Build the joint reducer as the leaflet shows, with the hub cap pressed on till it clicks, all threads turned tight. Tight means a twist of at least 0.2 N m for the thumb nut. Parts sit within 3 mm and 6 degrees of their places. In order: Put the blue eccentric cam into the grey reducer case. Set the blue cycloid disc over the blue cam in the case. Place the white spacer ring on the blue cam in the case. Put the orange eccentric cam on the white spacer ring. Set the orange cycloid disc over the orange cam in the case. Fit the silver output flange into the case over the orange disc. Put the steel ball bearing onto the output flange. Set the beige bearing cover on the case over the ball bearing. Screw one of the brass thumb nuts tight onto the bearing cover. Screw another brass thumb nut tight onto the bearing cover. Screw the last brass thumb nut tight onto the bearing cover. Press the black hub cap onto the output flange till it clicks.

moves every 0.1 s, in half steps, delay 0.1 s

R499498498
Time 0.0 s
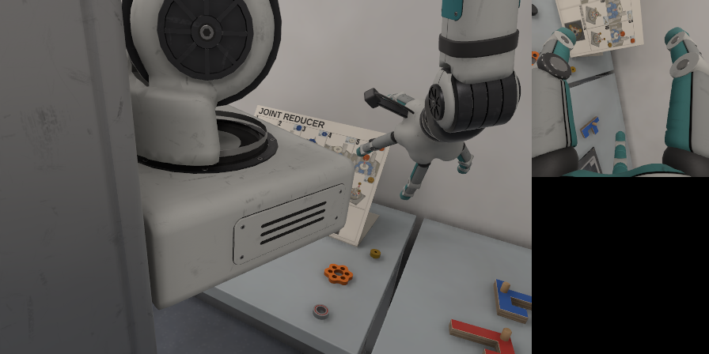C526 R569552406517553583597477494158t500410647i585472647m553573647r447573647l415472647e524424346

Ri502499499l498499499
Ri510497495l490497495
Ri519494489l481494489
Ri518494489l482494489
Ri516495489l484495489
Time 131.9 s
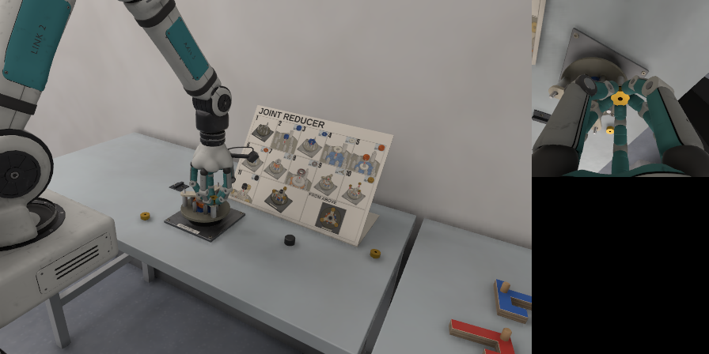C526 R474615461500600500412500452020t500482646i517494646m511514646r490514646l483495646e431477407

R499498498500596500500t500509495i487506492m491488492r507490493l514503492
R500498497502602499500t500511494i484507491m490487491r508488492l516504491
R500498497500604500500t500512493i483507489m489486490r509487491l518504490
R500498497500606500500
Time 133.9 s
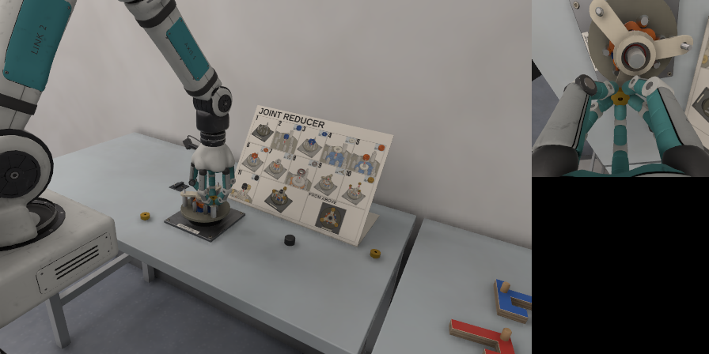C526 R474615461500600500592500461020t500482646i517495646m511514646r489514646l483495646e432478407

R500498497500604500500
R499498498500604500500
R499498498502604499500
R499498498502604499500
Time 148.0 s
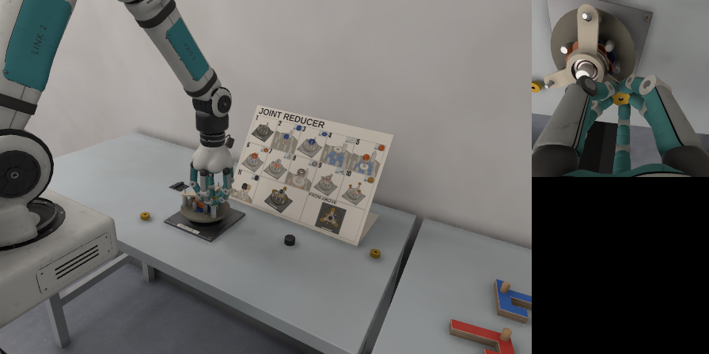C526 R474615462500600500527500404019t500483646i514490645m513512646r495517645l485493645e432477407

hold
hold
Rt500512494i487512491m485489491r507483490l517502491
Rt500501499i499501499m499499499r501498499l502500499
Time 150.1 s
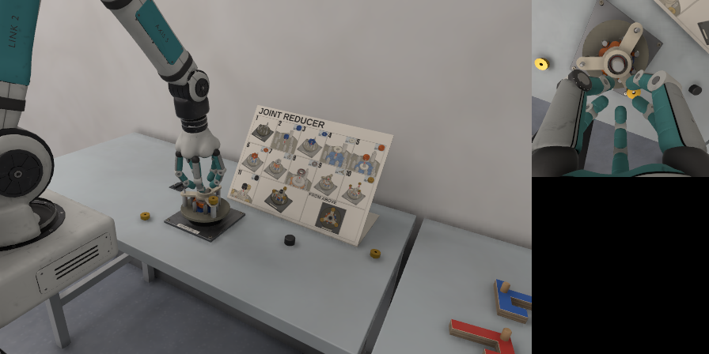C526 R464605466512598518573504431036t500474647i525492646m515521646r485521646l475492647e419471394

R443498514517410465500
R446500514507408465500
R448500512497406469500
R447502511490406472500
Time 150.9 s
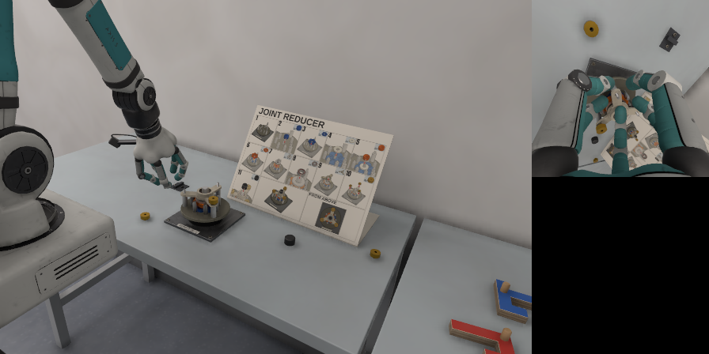C526 R438608472511594532566469568036t500474647i525492646m515521646r485521646l475492647e412469390

R450524506466408487500
R454534505458410493500
R461548504457414499500
R470552502464426501500
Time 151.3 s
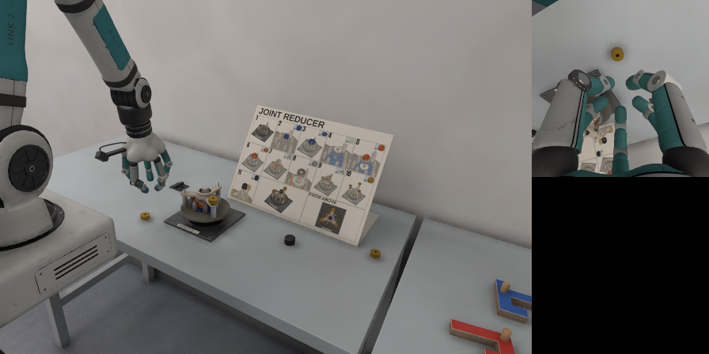C526 R428617472502600507507493600036t500474647i525492646m515521646r485521646l475492647e414473404

R484546500478448502500
R496530498491470502500
R502512496
hold
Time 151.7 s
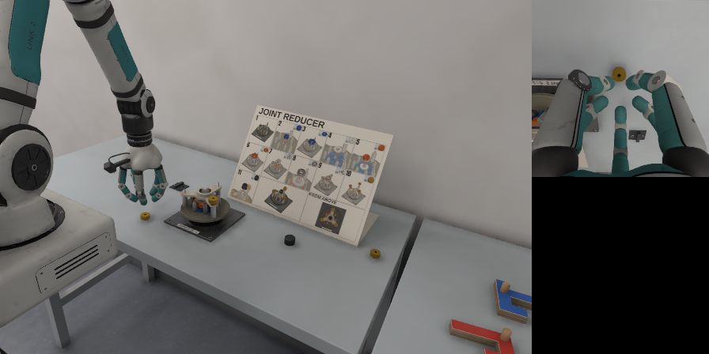C526 R427622472500600500487500599036t500474647i525492646m515521646r485521646l475492647e415477414

R500498497
hold
hold
R500510494500500500500
R498526491
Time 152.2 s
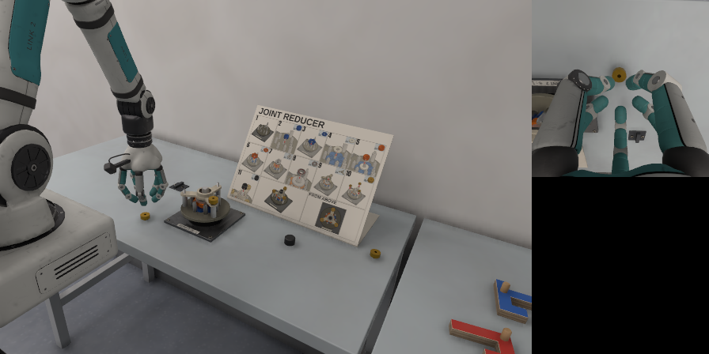C526 R427623472500600500487500599036t500474647i525492646m515521646r485521646l475492647e415477414

R497538490
R498540488
R499534490
R500524494
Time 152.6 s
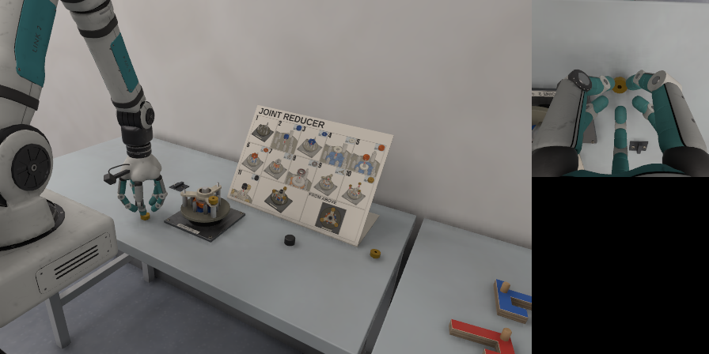C526 R426632470500600500487500599036t500474647i525492646m515521646r485521646l475492647e416481420

R500518497
R502516499
R500510497
hold
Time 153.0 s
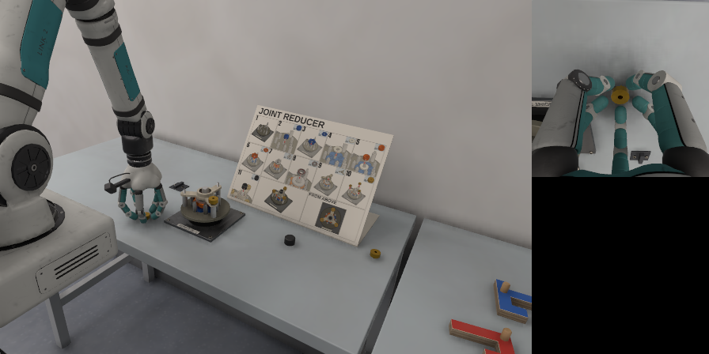C526 R426636470500600500487500599036t500474647i525492646m515521646r485521646l475492647e417483423

hold
Rt500502500i499501500m500499500r500499500l502501500
Rt500505500i496502500m498496500r502496500l505502500
Rt500505500
Rt500505500i496501500r503496500l505502500
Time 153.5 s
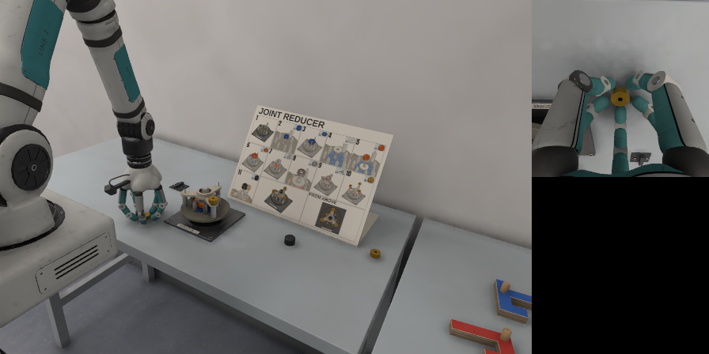C526 R426636470500600500487500599030t500478647i522493646m514519646r486519647l479493647e417483423

Rt500504500i495501500m497496500r503496500l504501500
Rt500501500i498500500m499498500r502498500l501500500
Rt500505498i494502497m496495497r504495497l507502497
Rt500510495i488504493m492490493r508489493l514504492
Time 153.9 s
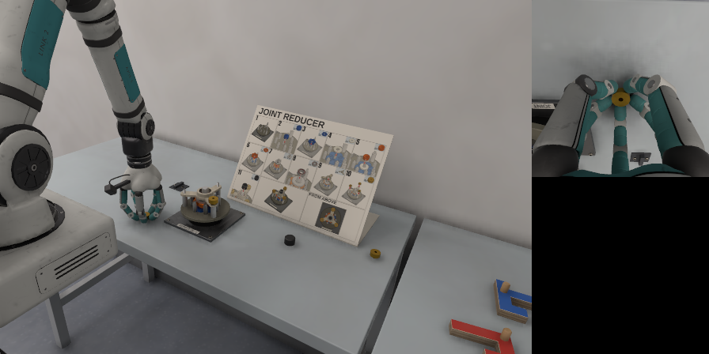C526 R426636470500600500487500599024t500481647i519494647m512516647r488516647l481494647e417483423

Rt500514492i482506489m489485489r511485489l519506488
R500490497l518506489
R500480497l517506490
R502468499t500511494m490485490r510485490
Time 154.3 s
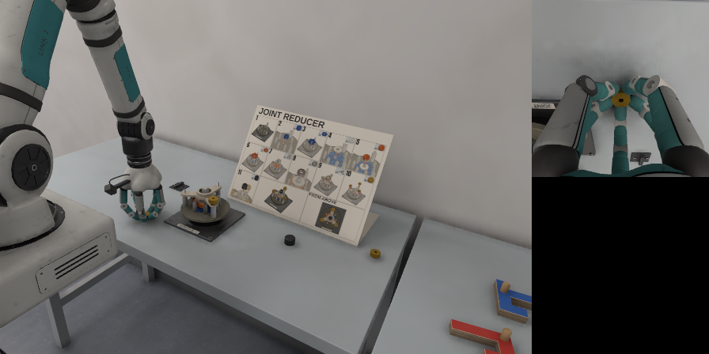C526 R426634470500600500487500599020t500483645i517494645m511515645r490515645l484494645e417482422

R500460497
R500460497
R500470497
R502484499
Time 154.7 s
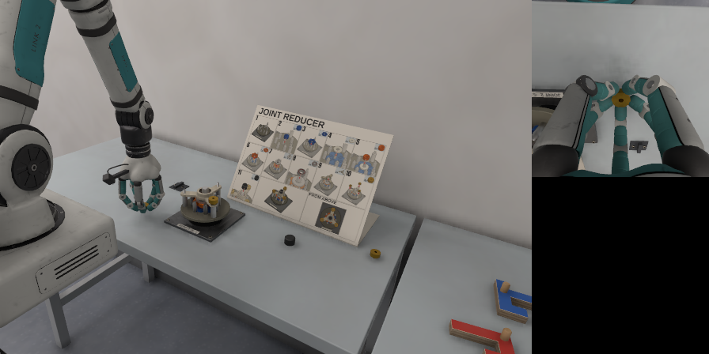C526 R426627470500600500487500599020t500483645i517494645m511515645r490515645l484494645e415478415

hold
hold
R500498497l516507490
R500496497500496500500
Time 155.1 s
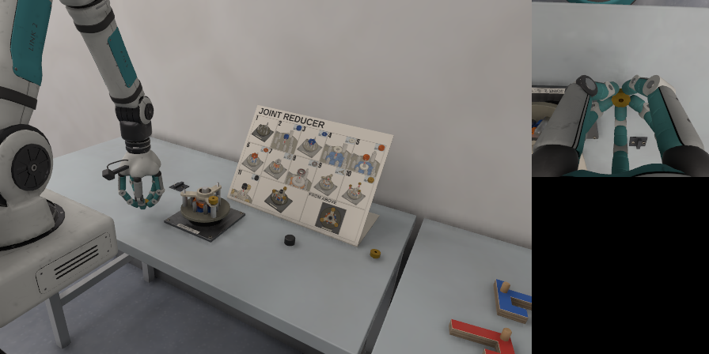C526 R426626470500600500487500599020t500483645i517494645m511515645r490515645l484494645e415478415

R500486497502484499500
R502472499506470498500
R506460498516446494500i484507490m491485490
R510454497524426488500
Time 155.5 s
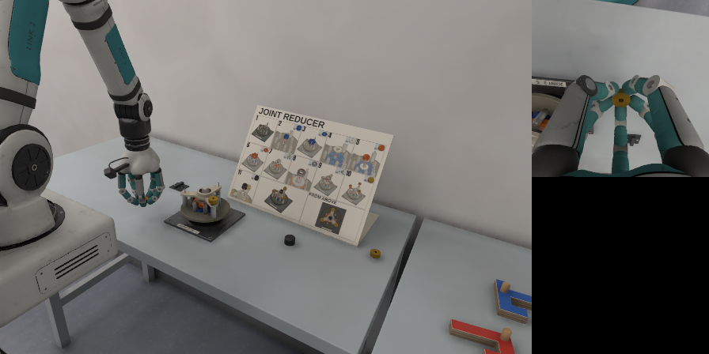C526 R426622470501600503470497595020t500483645i517494645m511515645r490515645l484495645e414475409

R513456497524418482500
R517460499522418479500
R523466502515420477500
R527470504509418474500
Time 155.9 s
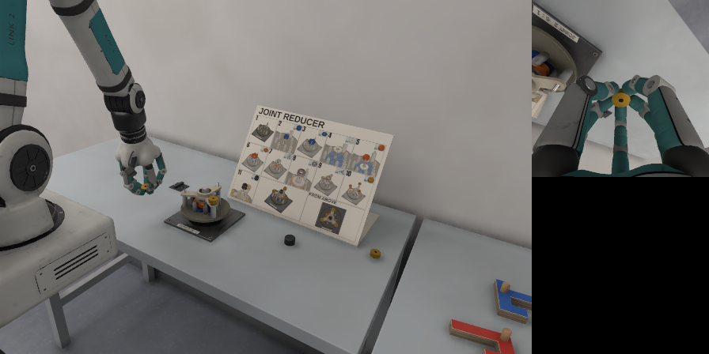C526 R430613471506597523420491560020t500483645i517494645m511515645r490515645l484495645e412470395

R529476504501416473500
R534480503494418474500
R538484505488420479500
R538486505480424483500
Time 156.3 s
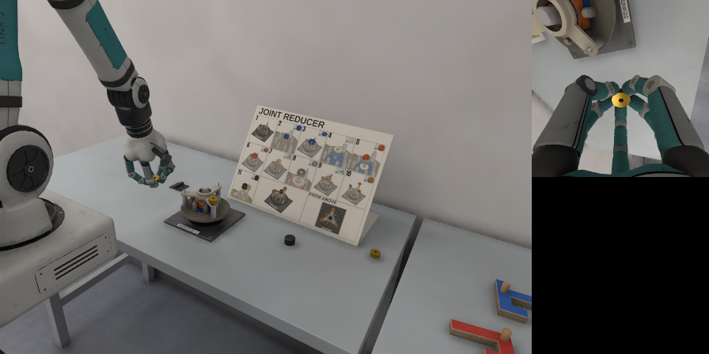C526 R437608473508596526401510494020t500483645i517494645m511515645r490515645l484495645e413470393

R539490506474426488500
R542494507471424493500
R546498505470426499500i485508491r509485490l516507490
R554504502474430503500
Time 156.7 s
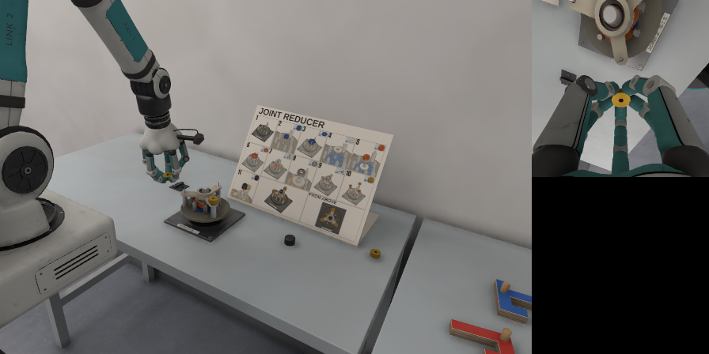C526 R446606474503600509421508439020t500483645i517494645m511515645r490515645l484495645e418472401

R547512500480444504500
R527524498491472502500
R509524498
R502512496
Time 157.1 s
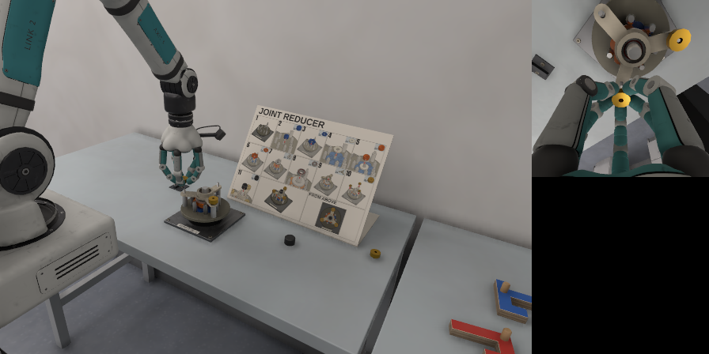C526 R453611474500600500439500421020t500483645i517495645m511515645r490515645l484495645e423476409

R500502497
hold
hold
hold
R500498497500498500500
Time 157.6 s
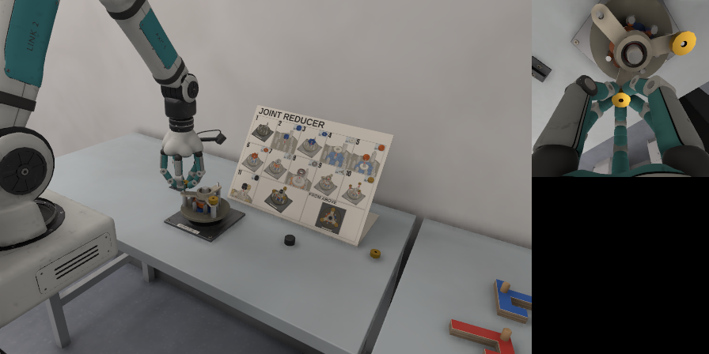C526 R453612474500600500439500421020t500483645i517495645m511515645r490515645l484495645e423476409

R500500497
R500502497
R500506497
R500508497l515508490
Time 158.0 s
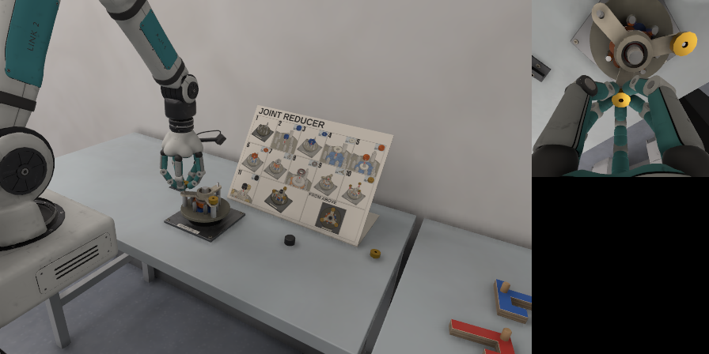C526 R453612474500600500439500420020t500483645i517495645m511515645r490515645l484495645e423476409

R502508499
R500506497
R500506497
R500508497
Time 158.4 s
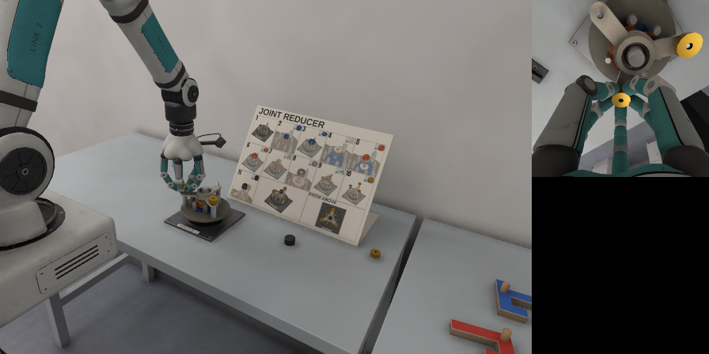C526 R453615474500600500439500421020t500483645i517495645m511515645r490515645l484495645e424477411

hold
hold
hold
R500500497500524500500
R500500497500550500500
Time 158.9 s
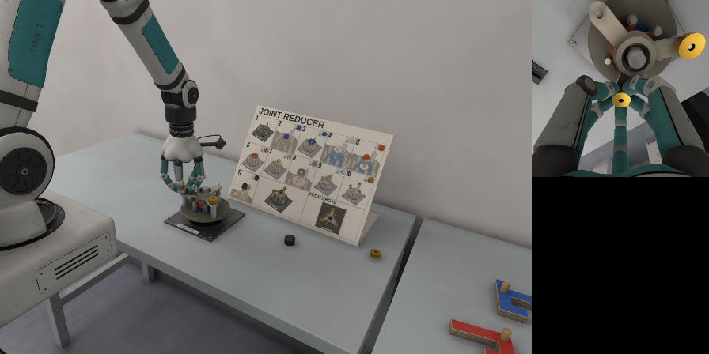C526 R453615474500600500434500425020t500483645i517495645m511515645r490515645l484496645e424477411

R500500497500576500500i485507491m491485491l515507492
R500500497500596500500
R500500497500604500500m490486491r508485491l514506492
R500500497500606500500
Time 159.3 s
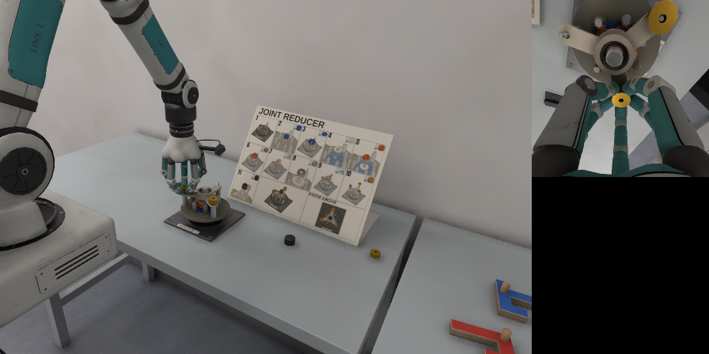C526 R453615474500600500404500472020t500483645i517494645m512515645r490515645l484496646e424477411

R499500498500606500500
R499500498500606500500
R499500498500606500500
R499500498500606500500
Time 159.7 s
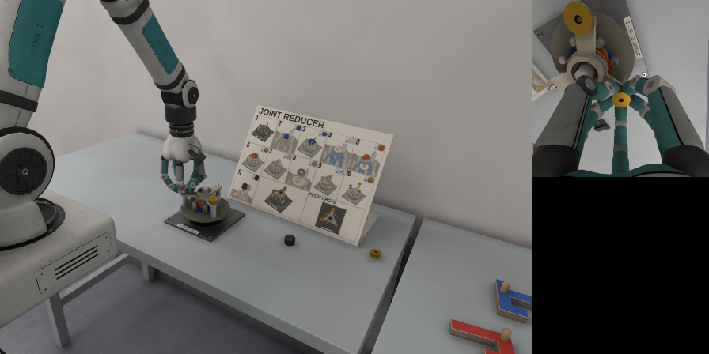C526 R453615474500600500413500549020t500483645i517494645m511515645r490515645l484495646e424477411

R499500498500604500500
R499500498500604500500
R499498498500606500500
R499498498501606502500
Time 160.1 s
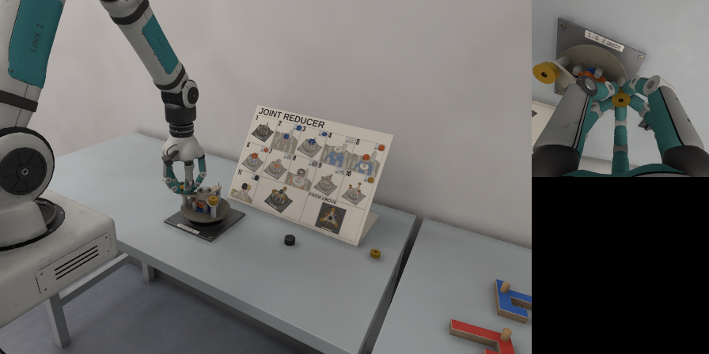C526 R453615474500600499473501596020t500483646i517494645m511515645r490515645l484495646e424477411

R500498500501606502500
R500498500500606500500
R500498500500606500500
R500498500502606499500
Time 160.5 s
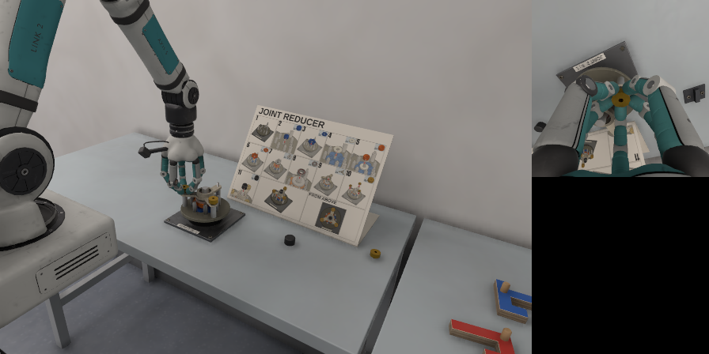C526 R453615474500600499558501581020t500483646i517495645m511515645r489515645l483495646e424477411

R500498500502606499500
R500498500500606500500
R500498500501606502500t501511494i486507492l515506491
R502498499503604500500
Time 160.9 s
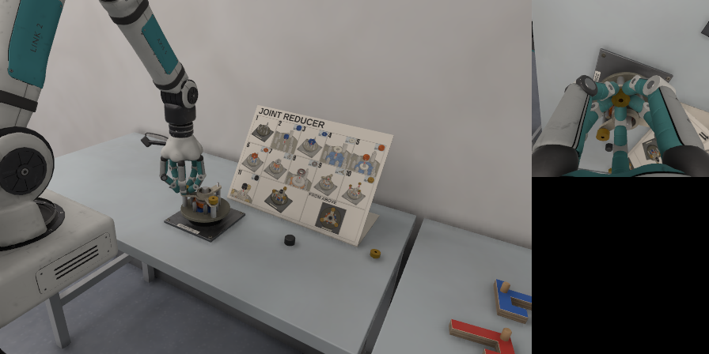C526 R453615474500600499599500515020t500483645i517495645m511515645r489515646l483495646e424477411

R502498499502604499500
R502498499500604500500
R500498497500604500500
R500498497500606500500
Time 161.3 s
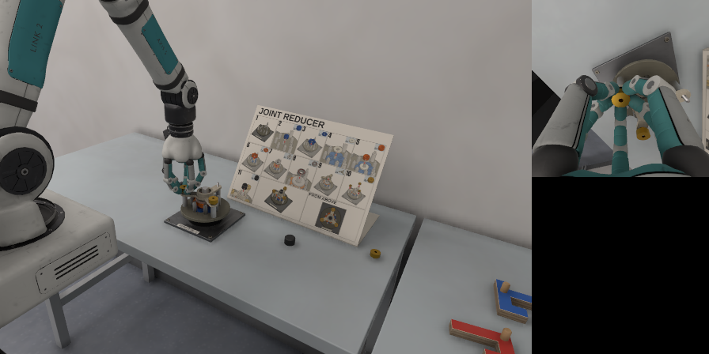C526 R453615474500600500580500440020t500483646i517495645m511515645r489515646l484495646e424477411

R500498497500606500500
R500498497502604499500
R500498497502602499500t501510495i487506493m492487492r507487492l514506492
R500498497500590500500t500504498i494503497m496494497r503494497l506503497
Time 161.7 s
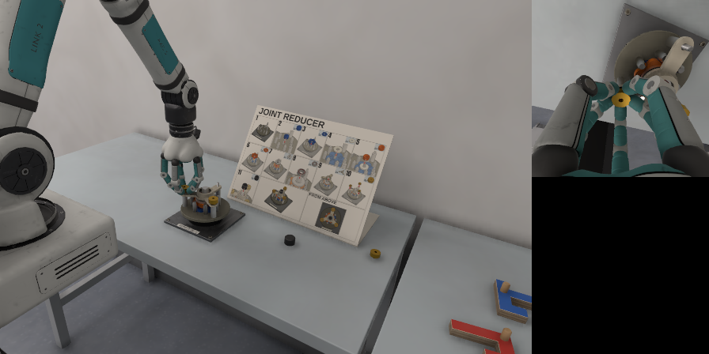C526 R453615474500600500514500401020t500483646i517495646m511515645r489515646l484495646e424477411

R500498497500570500500t500500499i499500500m499500500r500500501l499500500
R500496497500540500500t500499500i501500500m500501500r500501500
R499496496500512500500r499500500
R500494497500482500500t500500499i501501499m500501499r499500499l500500499
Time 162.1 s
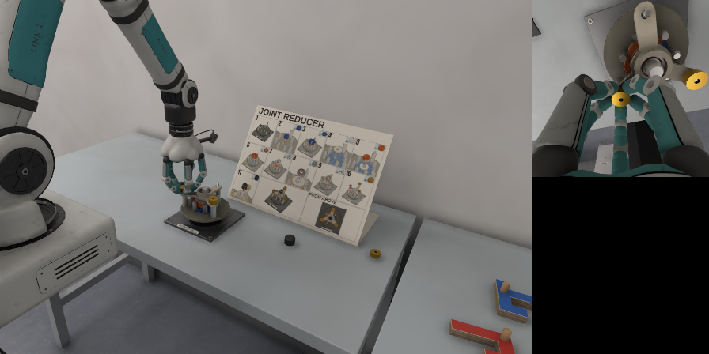C526 R453615474500600500480500402024t500481646i519493646m512516646r489517646l482495646e424477411

R500490497500458500500t500499499i501500499m501502499r498501499l498499499
R500490497500432500500t500497499i503499499m502503499r498503499l496499499
R500494497501410502500t500496500l497499500
R500498497501400502500i502500500m501501500r499502500
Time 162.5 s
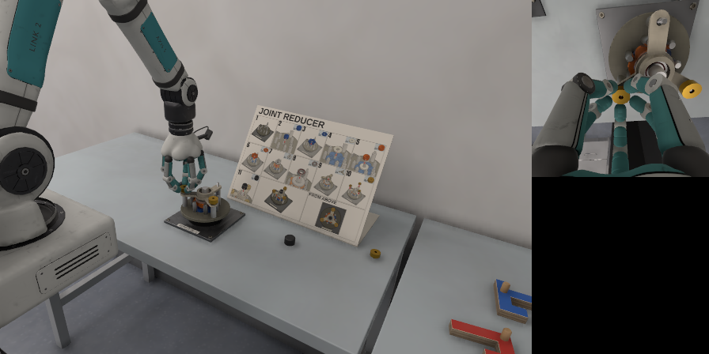C526 R453613474500600500529500404029t500478645i521493645m513519645r487518645l479494645e423477410

R500498497500396500500t500498501i501500501m501500501r499501501l498499501
R500498497500396500500i501500501m501500501r499501501l498499501
R502498499500396500500t500499501i501499501m501501501r499501501
R503498497500396500500
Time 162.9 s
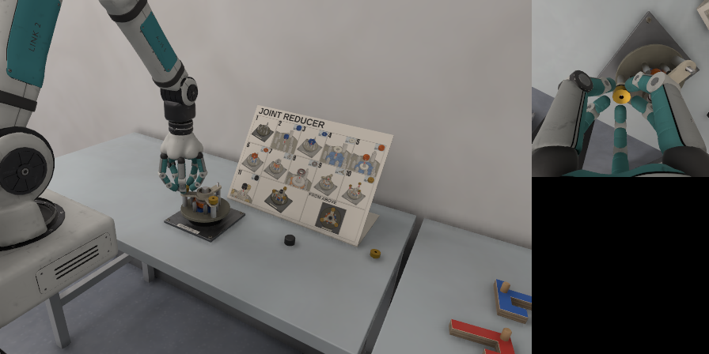C526 R453613474500600500583500444032t500476646i523493646m514519646r486519646l477493646e423477410

R500498497500396500500t500499500
R500498497500396500500
R500498497500396500500
R500500497500396500500
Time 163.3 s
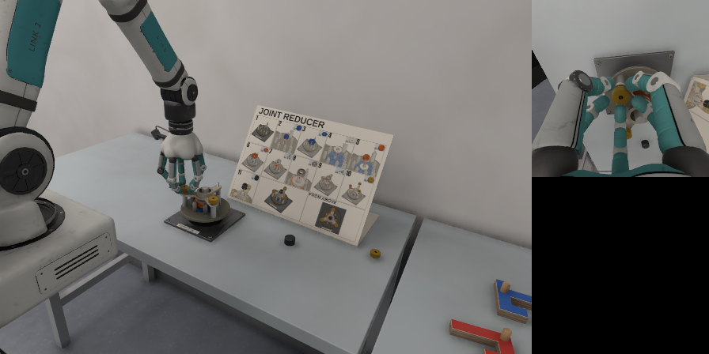C526 R453613474500600500596500529034t500475646i523492646m515520646r486520646l477493646e423477410

R500500497500396500500
R502498499500396500500
R502498499500396500500
R500498497500396500500
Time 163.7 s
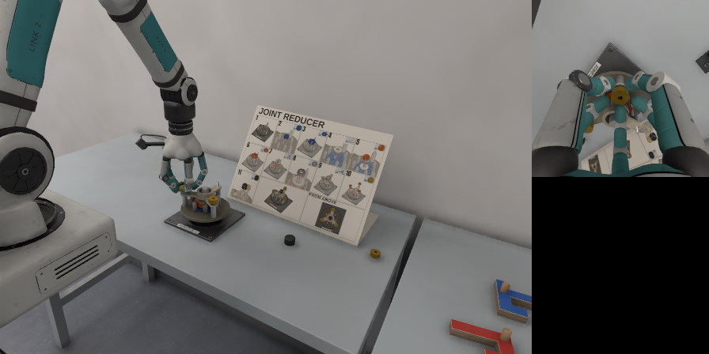C526 R453614474500600500546500589034t500475646i523492646m515520646r486520646l477493646e423477410

R500498497498396501500
R500498497498396501500
R500498497500396500500
R500498497502396499500
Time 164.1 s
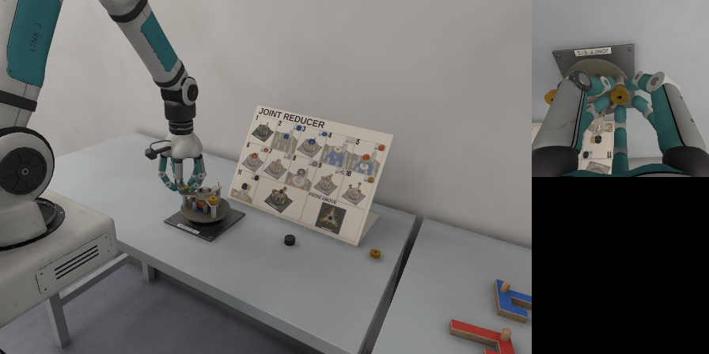C526 R453614474500600499469501595034t500475646i523492646m515520646r486520646l477493646e423477410

R500498497500396500500
R500498497500396500500
R502498499500398500500
R502498496500398500500
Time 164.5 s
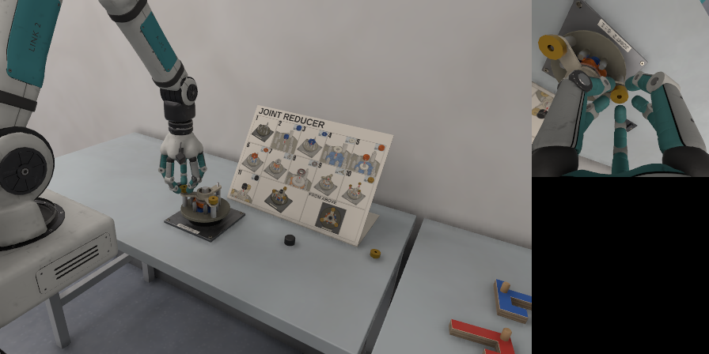C526 R453613474500600500416500554034t500475646i523492646m515520646r486520646l477493646e423477410

R500498497500396500500
R500498497500396500500
R500500497500396500500
R500502497500396500500
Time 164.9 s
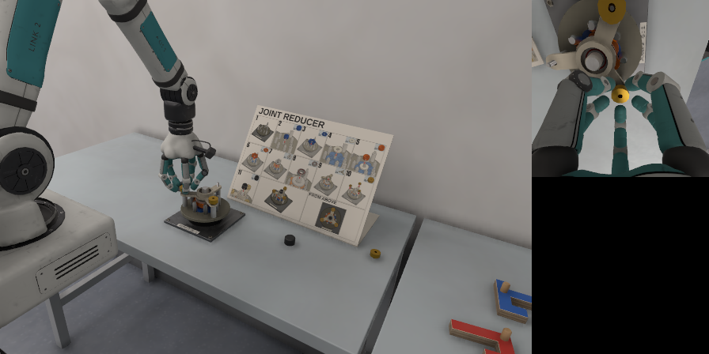C526 R453613474500600500402500478034t500475646i523492646m515520646r486520646l477493646e423477410

R500504497500406500500t500502500i498501500m499499500r501498500l502501500
R500502497500424500500t500506500i496502500m497496500r503495500l504501500
R500500497501450502500t500509500m495493500r505493500
R500498497501476502500t500504500i495501500m498497500r503497500l505501500
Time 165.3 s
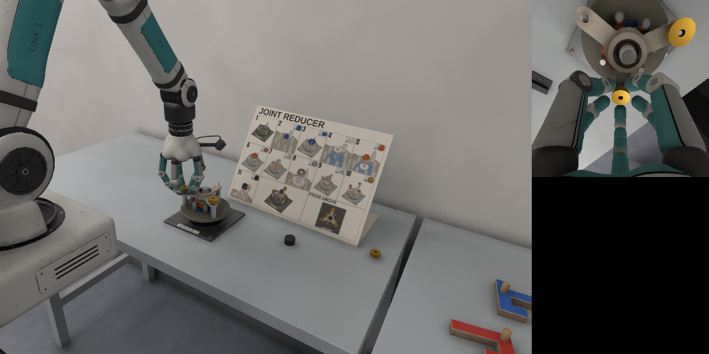C526 R453614474500600500435500424028t500479646i521493647m513518646r487517646l479493646e424477411

R502498496500494500500t500499500i499500500m497497500r503496500l505501500
Ri500499500m500501500r501500500l504502500
Rt500504498i496501498m498497498r503497498l503501498
R502498499500512500500t500508497i490503495m495493496r506493495l508503495
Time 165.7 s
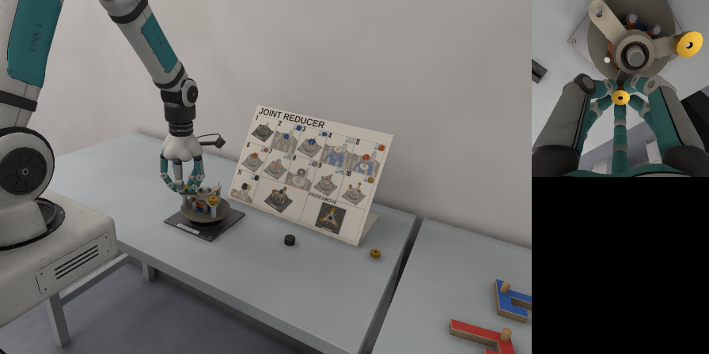C526 R453614474500600500440500420024t500479647i520494647m511516647r489515647l482494647e424477411

R502500499500534500500t500511495i486505492m492489493r508489492l512504492
R500498497500558500500i487504493
R500498497500582500500r507488493
R500498497500598500500t500511495i486504493m491489493r508487492l513504493
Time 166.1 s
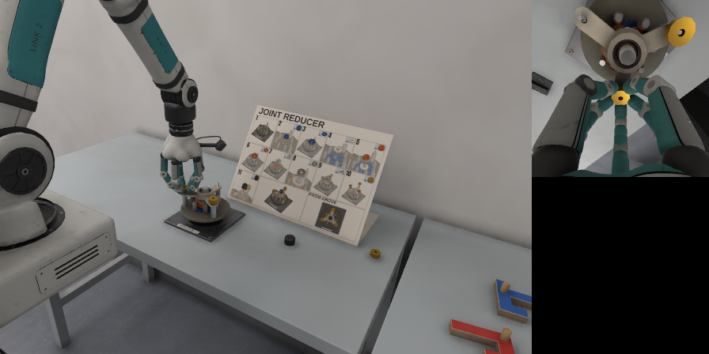C526 R453615474500600500412500452020t500482646i518494646m511515646r491514646l483494646e424477411

R500498497500604500500t500512494i484505491m490487491r509486491l514505492
R500498497500606500500t500513494i483506491r509485490l516505491
R500498497500606500500t500513493
R500498497500604500500m490487491
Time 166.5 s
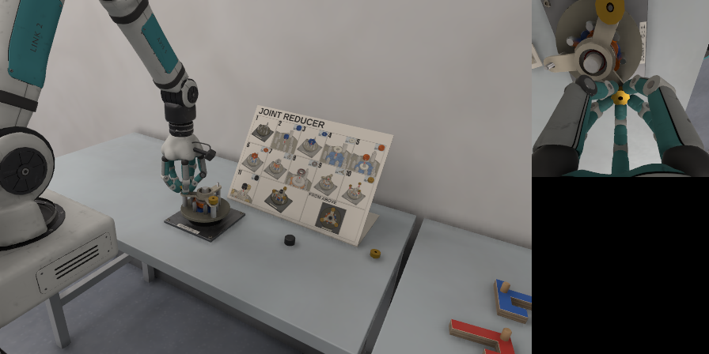C526 R453615474500600500402500519020t500482646i518495646m510514646r490514646l483494646e424477411

R499498496500604500500l516506491
R499498496500604500500
R500498497500604500500
R500498497500604500500
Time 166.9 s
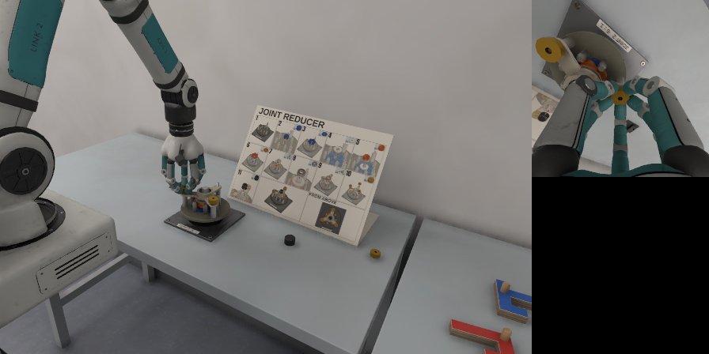C526 R453615474500600500453501588020t500482646i518495646m510515646r490514646l483494646e424477411

R499498496500606500500
R499498496500606500500
R499498496500604500500
R499498498500604500500i484504491
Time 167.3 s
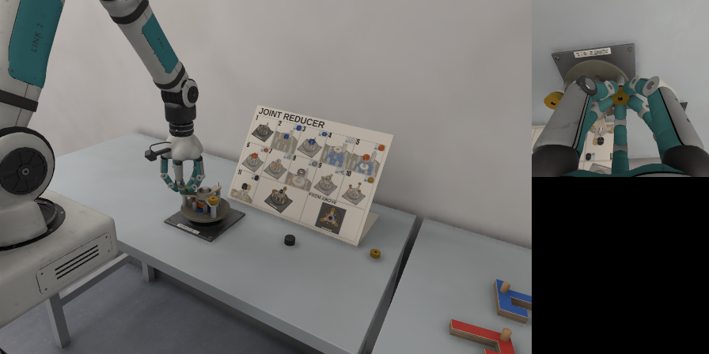C526 R453615474500600499521501598020t500482646i518495646m509515646r490514646l483494646e424477411

R499498498501604502500
R499498498503604500500
R499498498500604500500
R499498498500604500500l515507491
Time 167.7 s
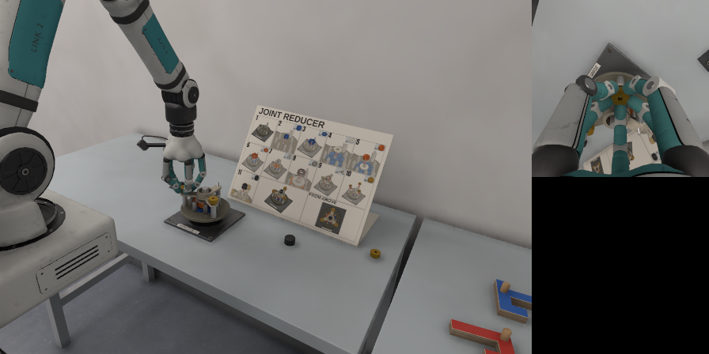C526 R453615474500600500584500554020t500482646i517495646m509515646r490514646l483494646e424477411

R499498498500606500500
R499498498500606500500
R499498498500604500500
R499498498502604499500
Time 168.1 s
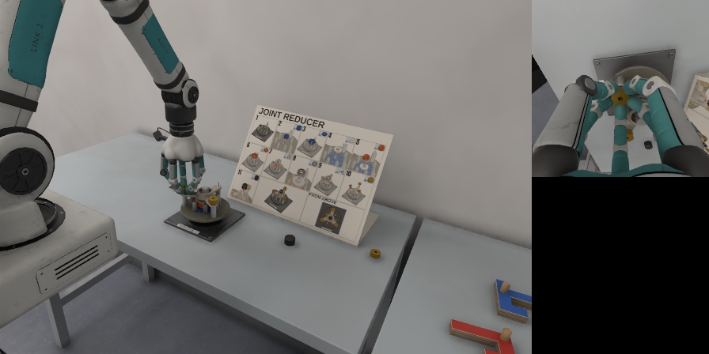C526 R453615474500600499597500477020t500482646i518495646m510515646r490514646l483495646e424477411

R499498498502604499500
R499498498500604500500
R499498498501606502500
R499498498502606499500m490486490r509483489
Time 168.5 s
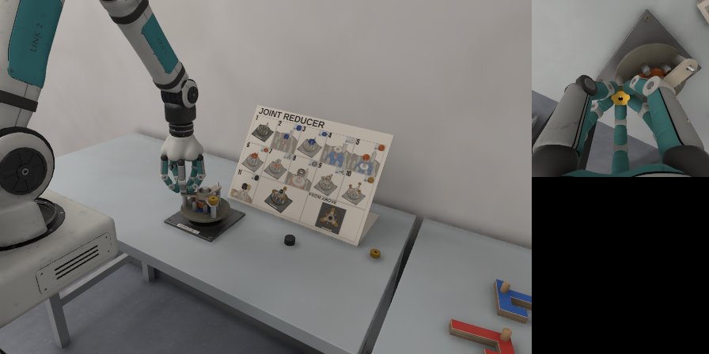C526 R453615474500600500543500410020t500482646i518495646m510515646r490515646l483495646e424477411

R499498498500600500500t500509495i488503493m493490493r506488493l511504494
R499498498500580500500t500503498i496501498m498497498r502496498l503501498
R500498497500558500500t500499500i499500500m500501500r500501500l499500500
R500496497500528500500i501500500
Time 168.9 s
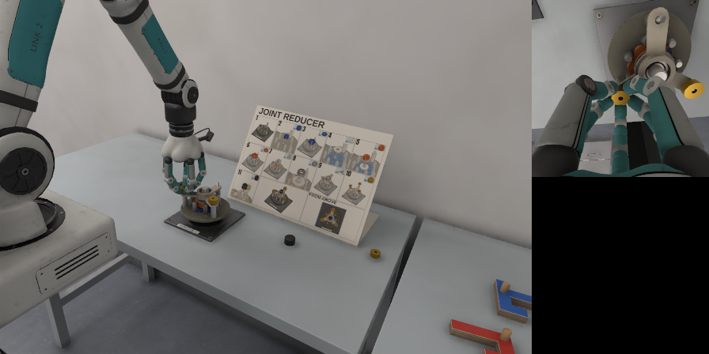C526 R453615474500600500488500401021t500482646i519495646m511515646r490515646l483495646e424477411

R500496497500500500500t500499500m500501500r499501500l499500500
R500494497500474500500l499500500
R500492497500450500500t500497499i502499499m501503499r498502499l497499499
R502494499501422502500t500496499i504499499m502503499r497503499l496499499
